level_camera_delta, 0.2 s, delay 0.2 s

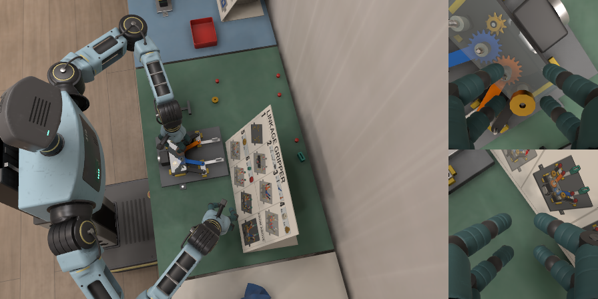R -21 1260 273, 24 82 52, 90 0 -43, 20, tips 19 -18 131, 19 18 131, -19 18 131, -19 -18 131. L -200 1308 540, -4 100 -8, -87 0 48, 35, tips 19 26 131, 19 -26 131, -19 -26 131, -19 26 131. Base. Camera 1371, -1 93 37, 100 2 0

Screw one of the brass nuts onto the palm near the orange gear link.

R500500500500500500501i500500500m500501500r500500500 L507500498501456500501t500500500i500500500m500499500r500501500 B500500500
